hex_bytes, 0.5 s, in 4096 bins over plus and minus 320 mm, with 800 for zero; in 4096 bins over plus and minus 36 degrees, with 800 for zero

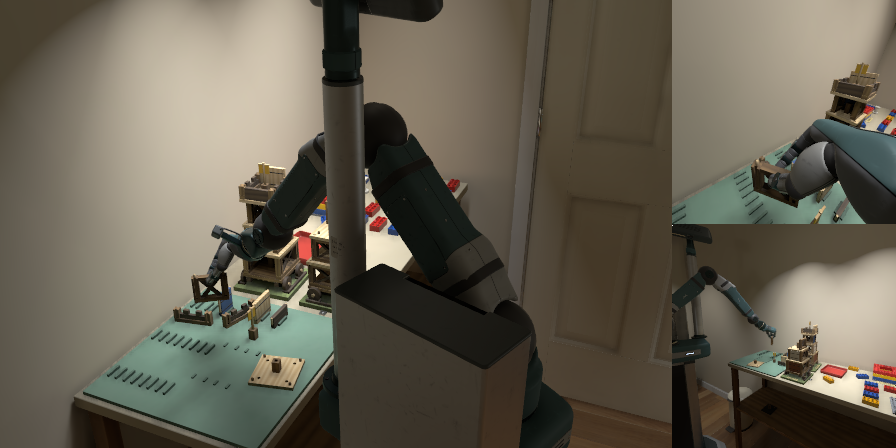R -287 736 1277, -61 79 -5, -11 -2 99, 1, tips 15 35 125, 16 57 126, 7 45 63. Base. Camera 931, -1 44 90, 100 3 0

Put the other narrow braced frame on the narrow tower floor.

8037FE804800800800FFC80080080080080080080080080062681B684
